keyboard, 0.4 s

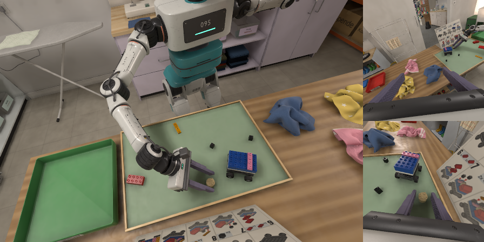R 44 632 187, 70 71 -9, -13 0 -99, 50. L 483 265 745, 0 55 -84, -99 13 8, 128. Base. Camera 674, -8 80 59, 100 9 0

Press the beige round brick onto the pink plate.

R> d3 f10 x40
